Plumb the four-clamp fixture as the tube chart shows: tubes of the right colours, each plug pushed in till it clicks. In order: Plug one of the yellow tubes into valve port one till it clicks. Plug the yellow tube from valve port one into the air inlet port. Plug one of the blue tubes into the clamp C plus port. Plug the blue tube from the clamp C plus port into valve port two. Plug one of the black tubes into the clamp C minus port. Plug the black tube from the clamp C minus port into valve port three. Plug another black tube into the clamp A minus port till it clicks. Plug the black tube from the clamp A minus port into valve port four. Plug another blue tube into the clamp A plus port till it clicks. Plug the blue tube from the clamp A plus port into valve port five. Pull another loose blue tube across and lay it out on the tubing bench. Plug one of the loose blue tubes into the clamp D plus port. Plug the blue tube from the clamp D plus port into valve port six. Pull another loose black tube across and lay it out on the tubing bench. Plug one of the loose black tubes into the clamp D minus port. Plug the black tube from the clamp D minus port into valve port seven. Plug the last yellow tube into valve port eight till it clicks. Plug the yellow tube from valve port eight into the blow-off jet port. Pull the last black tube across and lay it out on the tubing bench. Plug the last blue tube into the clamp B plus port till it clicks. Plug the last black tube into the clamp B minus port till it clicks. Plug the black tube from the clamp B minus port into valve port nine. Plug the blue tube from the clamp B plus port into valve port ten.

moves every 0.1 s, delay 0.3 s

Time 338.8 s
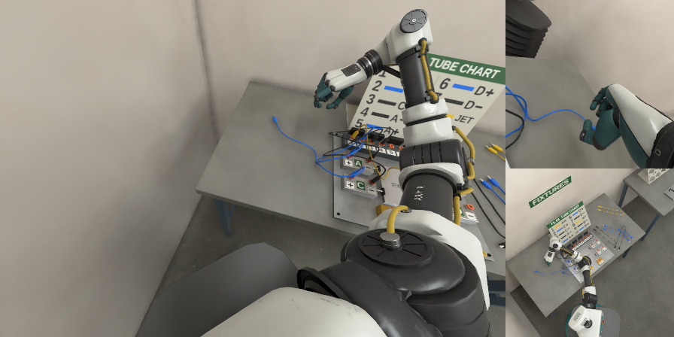C557 R562579364477597500406478475011t518528606i517566608m507544574r490540566l479539560e601563300 E473548

B510526436
B509523443
B507520449
B506517457
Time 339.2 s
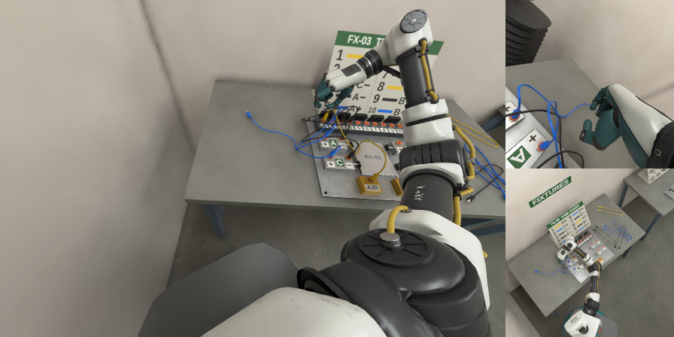C557 R562579364477597500406478475011t518528606i517566608m507544574r490540566l479539560e602563297 E473548

B505514466
B503511475
B502507483
hold
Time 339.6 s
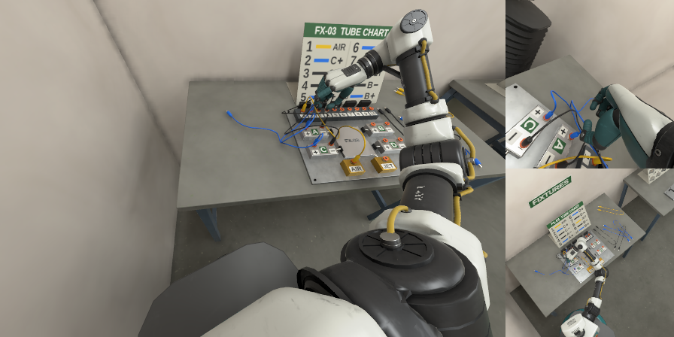C557 R562579364477597500406478475011t518528606i517566608m507544574r490540566l479539560e601563299 E473548

hold
hold
hold
hold
